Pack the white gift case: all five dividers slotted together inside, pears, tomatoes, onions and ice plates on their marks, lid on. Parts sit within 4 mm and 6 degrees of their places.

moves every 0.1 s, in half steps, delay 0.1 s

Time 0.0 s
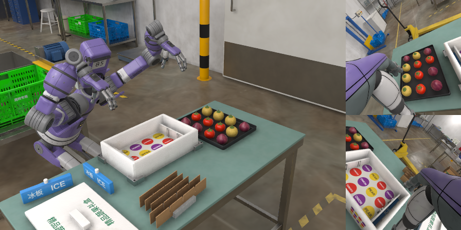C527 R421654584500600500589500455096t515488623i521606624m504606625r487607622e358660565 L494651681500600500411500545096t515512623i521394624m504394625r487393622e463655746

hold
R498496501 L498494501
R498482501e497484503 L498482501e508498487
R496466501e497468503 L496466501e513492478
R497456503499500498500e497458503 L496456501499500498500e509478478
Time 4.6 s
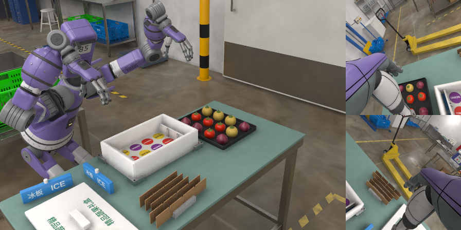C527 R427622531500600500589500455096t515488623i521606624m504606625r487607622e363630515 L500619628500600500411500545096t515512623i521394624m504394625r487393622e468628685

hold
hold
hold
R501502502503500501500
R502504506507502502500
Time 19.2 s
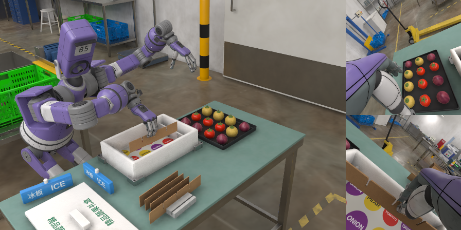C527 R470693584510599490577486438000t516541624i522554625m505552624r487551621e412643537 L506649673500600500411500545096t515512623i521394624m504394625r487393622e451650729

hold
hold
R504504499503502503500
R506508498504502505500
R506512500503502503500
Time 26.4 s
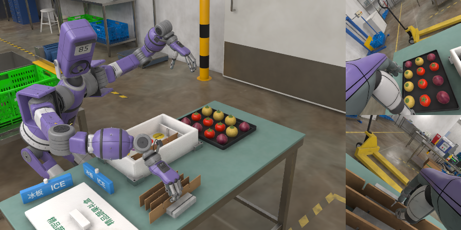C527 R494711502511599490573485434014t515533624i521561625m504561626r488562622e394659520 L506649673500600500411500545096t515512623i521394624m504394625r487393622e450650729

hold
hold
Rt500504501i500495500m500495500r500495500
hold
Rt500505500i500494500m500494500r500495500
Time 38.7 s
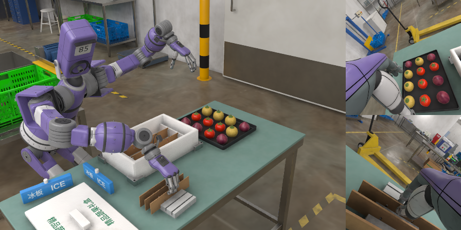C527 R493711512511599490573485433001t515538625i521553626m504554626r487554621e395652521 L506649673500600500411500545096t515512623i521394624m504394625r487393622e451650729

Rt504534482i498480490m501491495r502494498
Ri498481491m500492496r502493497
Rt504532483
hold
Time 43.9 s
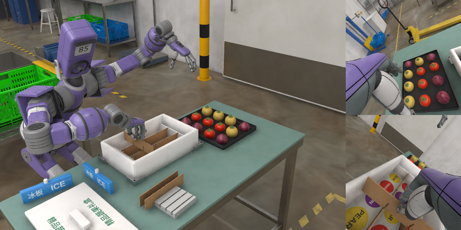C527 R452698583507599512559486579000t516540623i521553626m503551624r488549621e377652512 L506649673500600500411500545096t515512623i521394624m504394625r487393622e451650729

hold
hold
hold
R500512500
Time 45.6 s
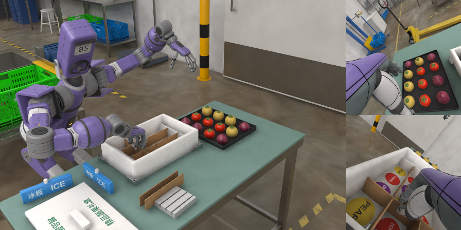C527 R452708583506599512559486579000t516538624i521554626m503552624r488550621e378656512 L506649673500600500411500545096t515512623i521394624m504394625r487393622e450650729

Rt500498499i500503499m500503499r500503500
Rt499494500i500507500m500506501r500509500
Ri500506500m500506501r500509501
Rt499497501m500505501
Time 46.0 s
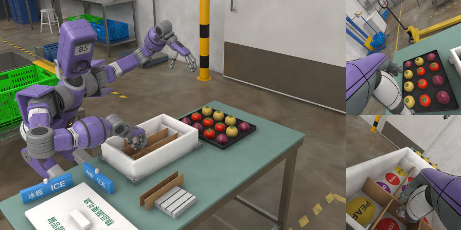C527 R452708583506599512559486579007t516535623i521558625m504556624r488555621e378657512 L506649673500600500411500545096t515512623i521394624m504394625r487393622e450650729

hold
hold
hold
R502492499i500499500
R501476497
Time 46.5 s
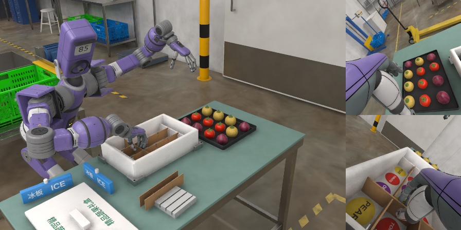C527 R452708583506599512559486579015t515532624i521562625m504561625r488561622e378657512 L506649673500600500411500545096t515512623i521394624m504394625r487393622e450650729

R502454495500502500500
R505432490502508499500e489466498
R511426477500516500500 Le498498501
R519438463500526500500
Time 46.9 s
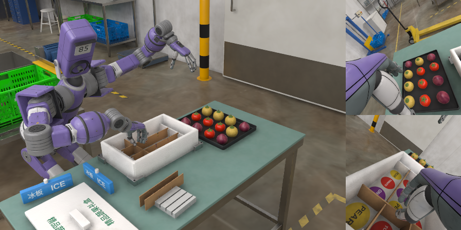C527 R453699582507599513561486578014t515532624i521561625m504561625r488561622e377652512 L506649673500600500411500545096t515512623i521394624m504394625r487393622e451650729

R523460453500534500500
R524488449500536500500
R525502446498536501500
R526506448498536501500
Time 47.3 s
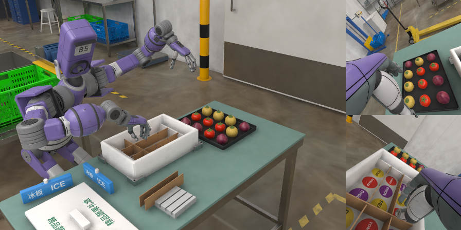C527 R458690573509599511577486562014t515532624i521561625m504561625r488561622e373647512 L506649673500600500411500545096t515512623i521394624m504394625r487393622e450650729

R527508450500536500500
R527508450499536498500
R526508448497538499500
R524508449498538501500
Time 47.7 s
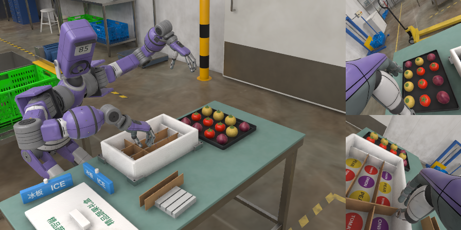C527 R463692562512599508591486539014t515532624i521561625m504561625r488561622e371647511 L506649673500600500411500545096t515512623i521394624m504394625r487393622e450650729

R525506451498536501500e505492502
R526508448497536499500e508490504
R526508448497536499500
R525508451500536500500
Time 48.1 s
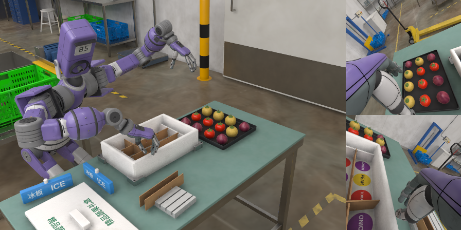C527 R468693552513599503598487516014t515532624i521561625m504561625r488561622e372645512 L506649673500600500411500545096t515512623i521394624m504394625r487393622e450650729

R527508450500536500500
R526508448498536501500
R525508451497536499500
R527506450497536499500
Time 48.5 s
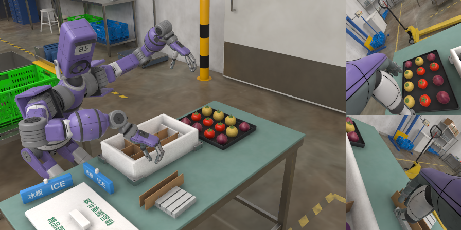C527 R475695539513599499598487485014t515532624i521561625m504561625r488561622e375646513 L506649673500600500411500545096t515512623i521394624m504394625r487393622e450650729

R527506450500536500500
R527508450500536500500e529498511
R525508451497536499500e527496511
R523508451497534499500e533498514
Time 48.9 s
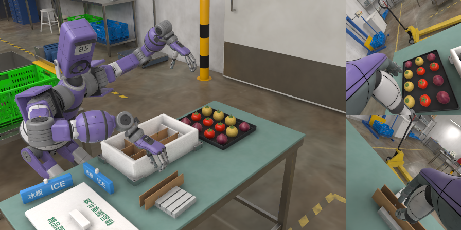C527 R481697528512599495590487459014t515532624i521561625m504561625r488561622e381646514 L506649673500600500411500545096t515512623i521394624m504394625r487393622e450650729

R522508456498532501500
R521506463498526501500
R516514473498520501500
R507524485500512500500
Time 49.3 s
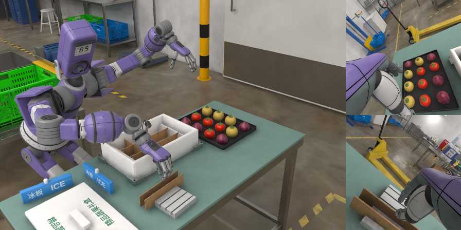C527 R485698518510599492579487440014t515532624i521561625m504561625r488561622e388646517 L506649673500600500411500545096t515512623i521394624m504394625r487393622e450650729

R502522495
R501512497
hold
R500500500
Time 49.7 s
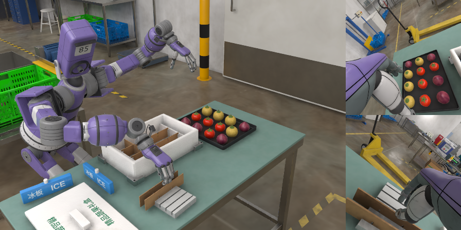C527 R486702516510599491575487435014t515532624i521561625m504561625r488561622e390648518 L506649673500600500411500545096t515512623i521394624m504394625r487393622e450650729

hold
R501506502499502498500
R501518504499506498500
R501528504
R501532504500504500500
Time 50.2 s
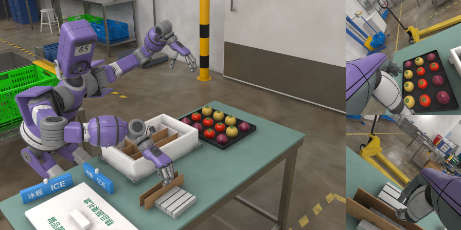C527 R487704516511599491574486434014t515532624i521561625m504561625r488561622e390649518 L506649673500600500411500545096t515512623i521394624m504394625r487393622e450650729

R501530502
R500524500
R500516500
Re501494502
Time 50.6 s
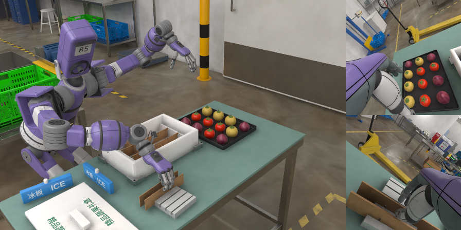C527 R487710516510599490573486433014t515532624i521561625m504561625r488561622e391652518 L506649673500600500411500545096t515512623i521394624m504394625r487393622e450650729

hold
hold
hold
hold
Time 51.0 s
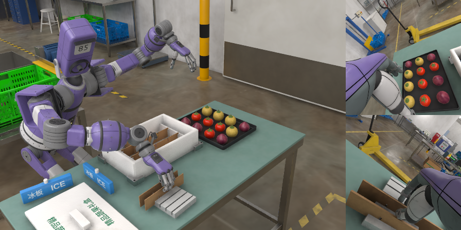C527 R487711517510599490573486433014t515532624i521561625m504561625r488561622e391652519 L506649673500600500411500545096t515512623i521394624m504394625r487393622e450649729

Rt500503500i500498500m500498500r500497500
Rt500506500i500495500m500496500r500495500
Rr500494500
Rt500505500i500495500m500496500r500494500
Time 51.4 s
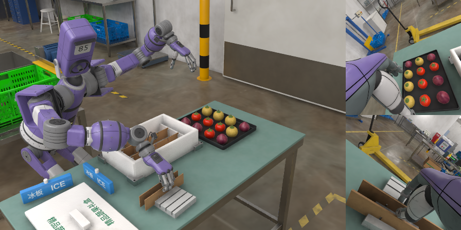C527 R487711517511599490573486433009t515535625i521559625m504559625r487559622e391652519 L506649673500600500411500545096t515512623i521394624m504394625r487393622e450649729

Rt500505500i500495500m500496500r500494500
Rt500505500i500495500m500496500
Rt500500499i500498500m500495501r500500499
Rt501509497i500496498m501499499r500497499
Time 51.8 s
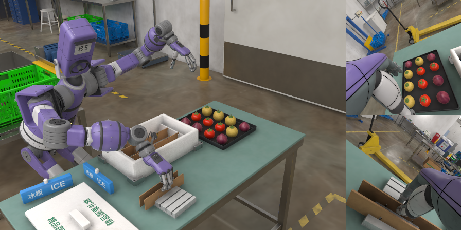C527 R487711517511599490573486433001t515538625i521554626m504555625r487554623e391652519 L506649673500600500411500545096t515512623i521394624m504394625r487393622e450649729

Rt503523491i499489495m501497497r501496498
Rt504535483i498483491m501494495r501495498
Rt505536481i498481490m500491495r501494497
hold
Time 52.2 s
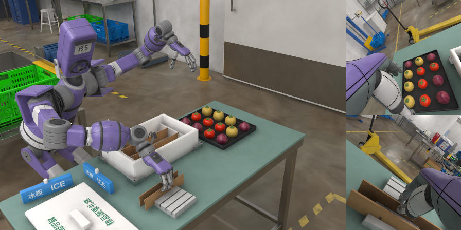C527 R487711516510599490573486433000t515540625i523553625m504554624r487553622e391652519 L506649673500600500411500545096t515512623i521394624m504394625r487393622e450649729

R500496500i495481491
R500474500
R501448502500498500500
R500420511500492500500
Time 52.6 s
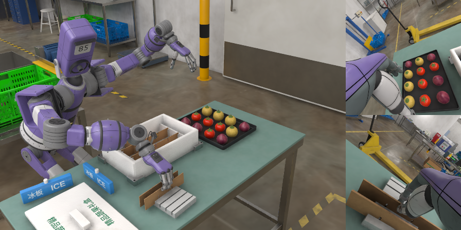C527 R487710517510599491573486433000t515541624i521553625m503553624r487553622e391651519 L506649673500600500411500545096t515512623i521394624m504394625r487393622e450649729

R500408523500486500500i498479489r501496498
R501414538500476500500e485458501
R499434551498468501500
R500462558498464501500
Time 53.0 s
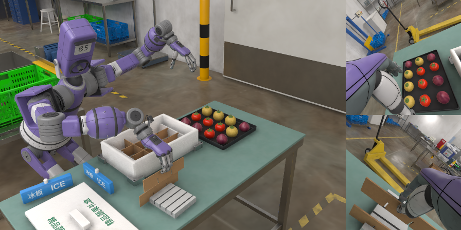C527 R487691522512599492580486442000t516541624i522553626m503552624r488551621e388643518 L506649673500600500411500545096t515512623i521394624m504394625r487393622e450650729

R500480559500462500500
R498496558500462500500
R496498561500460500500
R493500562500460500500
